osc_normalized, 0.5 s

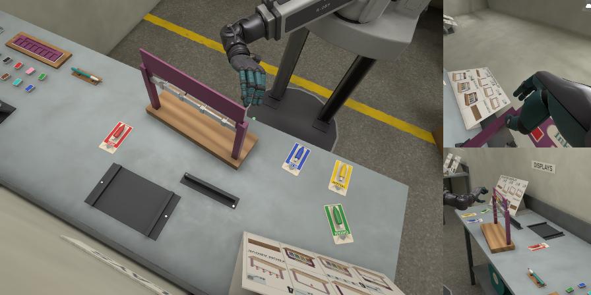R 596 -125 241, 75 40 -52, 23 57 79, 41, tips 15 18 122, 21 74 123, 4 74 123, -13 74 120, -28 77 107. Base. Camera 1039 -5 820, -42 -19 -89, -49 87 5

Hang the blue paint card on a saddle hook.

[-0.089, 0.375, -0.265, -0.338, 0.331, 0.330, 0.19, 0.000, 0.008, 0.000, 0.000, 0.000, 0.000, 0.000, 0.000, 0.000, 0.000, 0.000, 0.000, 0.000, 0.000, 0.006, 0.000, 0.000, 0.000]
